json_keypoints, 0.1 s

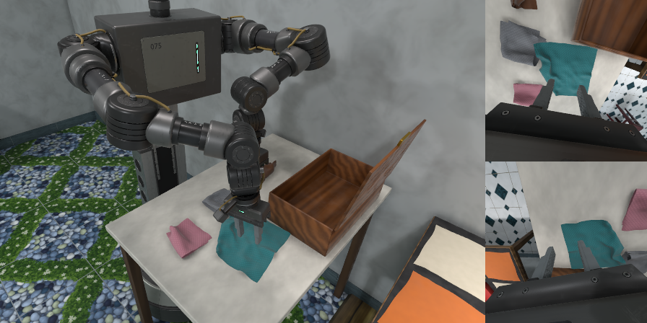R 617 -71 182, 9 8 -99, -93 -34 -11, 44. L 463 57 211, 10 2 -99, 98 17 10, 45. Base. Camera 1045 -457 822, -64 52 -57, 61 79 4
{"right": {"points": [606.8, -80.0, 301.4, 647.1, -59.6, 185.7, 587.0, -81.6, 178.8]}, "left": {"points": [450.5, 55.1, 330.4, 494.6, 62.6, 214.4, 431.2, 51.5, 207.7]}, "base": [0.0, 0.0, 0.000]}

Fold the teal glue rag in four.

{"right": {"points": [606.9, -78.8, 286.4, 647.3, -58.4, 170.6, 587.2, -80.5, 163.7]}, "left": {"points": [450.7, 56.3, 314.3, 494.8, 63.7, 198.3, 431.3, 52.6, 191.6]}}
